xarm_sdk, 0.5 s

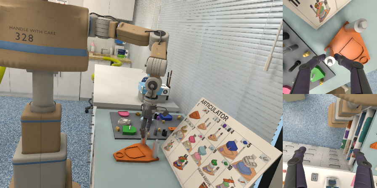R 285 -197 424, 0 0 -100, 0 100 0, 126, tips 0 -74 146, 0 74 147. L 365 449 69, 0 0 -100, 75 -66 0, 19, tips 0 18 145, 0 -17 146. Base. Camera 1106 102 509, -88 36 -30, 33 93 15
right.set_servo_cartesian([285.3, -196.6, 424.0, -180.0, -0.1, 179.9])
right.set_gripper_position(850)
right.move_thumb(0.0, -74.4, 146.1)
right.move_index(0.0, 73.6, 146.7)
left.set_servo_cartesian([365.4, 449.2, 68.8, 180.0, 0.0, 48.6])
left.set_gripper_position(128)
left.move_thumb(0.0, 18.2, 145.4)
left.move_index(0.0, -17.3, 146.0)
base.move(0.0, 0.0, 0.0)

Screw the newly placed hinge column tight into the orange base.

right.set_servo_cartesian([285.2, -196.4, 424.1, -180.0, -0.1, 179.9])
left.set_servo_cartesian([365.7, 449.3, 68.2, 179.9, -0.2, 0.2])
left.set_gripper_position(26)
left.move_thumb(0.0, 6.5, 140.8)
left.move_index(0.0, 0.1, 139.5)
